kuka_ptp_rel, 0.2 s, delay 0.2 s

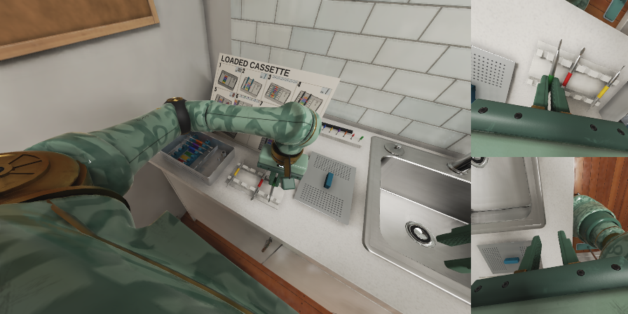R joints 99 58 -79 130 -123 123 110, 364 -231 169, 0 0 -100, -99 -17 0, 30. L joints 76 27 -75 115 121 -128 142, 395 81 62, 1 0 -100, -21 98 0, 6. Torso joints 343. Base. Head 34 50. Camera 129 41 465, 53 36 -77, 55 -83 0

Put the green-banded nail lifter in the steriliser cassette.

R: PTP_REL {A1 -0.02, A2 0.03, A3 0.01, A4 0.05, A5 0.00, A6 -0.02, A7 0.03}
L: PTP_REL {A1 -0.88, A2 9.71, A3 1.41, A4 4.06, A5 -0.09, A6 2.33, A7 4.82}
L: GRIP(0.4)
